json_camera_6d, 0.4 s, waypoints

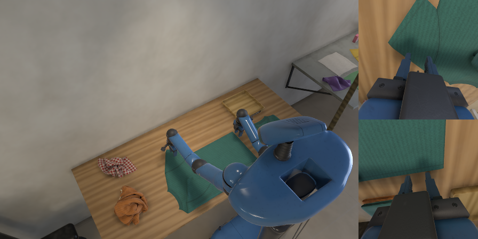R 448 104 2303, 3 64 77, -53 -64 56, 35. L -42 240 2211, 3 64 77, 52 65 -55, 37. Base. Camera 2741, -3 -64 -77
{"right": {"position": [0.448, 0.104, 2.303], "rotation": [-0.848, 0.426, -0.315, -0.529, -0.641, 0.557], "gripper": 0.035}, "left": {"position": [-0.042, 0.240, 2.211], "rotation": [0.851, -0.420, 0.316, 0.525, 0.646, -0.555], "gripper": 0.037}, "base": [0.000, 0.000, 0.000]}

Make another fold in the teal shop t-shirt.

{"right": {"position": [0.447, 0.104, 2.304], "rotation": [-0.848, 0.426, -0.315, -0.529, -0.640, 0.558], "gripper": 0.035}, "left": {"position": [-0.043, 0.240, 2.212], "rotation": [0.851, -0.420, 0.316, 0.525, 0.644, -0.556], "gripper": 0.037}, "base": [0.046, 0.000, 0.000]}
